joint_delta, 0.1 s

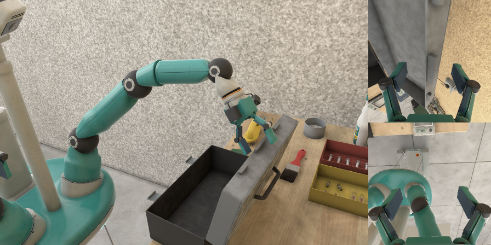R joints -19 -2 73 -21 114 12, 330 -266 432, 0 0 -100, 0 -100 0, 96. L joints -1 38 44 -1 61 75, 714 242 328, 61 -26 -75, 76 -6 64, 80. Torso joints 581. Camera 919 -451 828, -46 73 -51, 86 50 -7

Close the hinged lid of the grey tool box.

R499499501500500501500 L510531494507473489500
